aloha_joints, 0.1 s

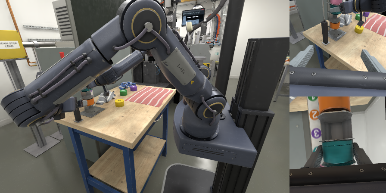R joints -21 64 15 68 64 -51 107, 733 35 1002, 91 -13 -39, 14 99 0, 66. L joints 28 34 -9 77 56 79 -120, 558 331 1033, 43 -81 -39, -88 -47 0, 110. Torso joints 503. Base. Camera 121 686 1247, 30 -88 -37, -95 -31 -3
[0.495, 0.595, -0.152, 1.342, 0.979, 1.378, -2.101, 1.00, -0.372, 1.120, 0.254, 1.195, 1.125, -0.896, 1.861, 0.60, 0.503, 0.000, 0.000, 0.000]

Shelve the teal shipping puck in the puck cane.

[0.495, 0.596, -0.152, 1.341, 0.979, 1.378, -2.100, 1.00, -0.371, 1.127, 0.254, 1.182, 1.128, -0.891, 1.852, 0.74, 0.503, 0.000, 0.000, 0.000]
